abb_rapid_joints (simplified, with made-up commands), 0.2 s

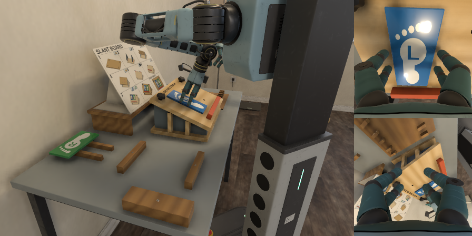R joints 80 37 -79 81 -76 82 26, 524 -104 246, -12 41 -90, -96 -27 0, 40, tips 19 -28 131, 19 28 131, -19 28 131, -19 -28 131. L joints 87 37 -111 132 -119 91 56, 343 140 149, 23 24 -94, 73 -69 0, 90, tips 19 53 131, 19 -53 131, -19 -53 132, -19 53 131. Torso joints 739. Base. Camera -518 616 499, 82 -40 -42, -44 -90 0
T_ROB_R: MoveAbsJ [80.4,37.2,-79.5,80.7,-75.8,81.8,25.9], v10, fine, tool0;
T_ROB_R: g_MoveTo 39.5;
T_ROB_R: Set_thumb [18.8,-27.9,131.2];
T_ROB_R: Set_index [18.6,27.8,130.8];
T_ROB_R: Set_middle [-18.6,28.2,130.7];
T_ROB_R: Set_ring [-18.6,-27.9,131.0];
T_ROB_L: MoveAbsJ [87.0,37.0,-110.9,132.5,-118.8,91.0,56.3], v10, fine, tool0;
T_ROB_L: g_MoveTo 90.5;
T_ROB_L: Set_thumb [18.7,53.4,131.5];
T_ROB_L: Set_index [18.6,-53.3,131.5];
T_ROB_L: Set_middle [-18.6,-53.3,131.6];
T_ROB_L: Set_ring [-18.6,53.1,131.4];
Set_torso [738.7];
Set_base [0.0,0.0,0.0];

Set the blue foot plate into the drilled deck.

T_ROB_R: MoveAbsJ [80.6,37.2,-79.4,80.8,-75.7,82.0,26.0], v10, fine, tool0;
T_ROB_R: g_MoveTo 39.6;
T_ROB_R: Set_thumb [18.6,-27.7,130.8];
T_ROB_R: Set_index [18.6,28.2,130.7];
T_ROB_R: Set_middle [-18.6,28.9,130.6];
T_ROB_R: Set_ring [-18.6,-27.7,130.6];
T_ROB_L: MoveAbsJ [91.5,43.2,-104.9,138.4,-110.2,94.1,62.1], v200, fine, tool0;
T_ROB_L: g_MoveTo 93.5;
T_ROB_L: Set_thumb [18.7,54.7,131.5];
T_ROB_L: Set_index [18.6,-54.7,131.5];
T_ROB_L: Set_middle [-18.6,-55.0,131.6];
T_ROB_L: Set_ring [-18.6,54.7,131.5];
Set_torso [737.0];
Set_base [0.0,0.2,0.0];
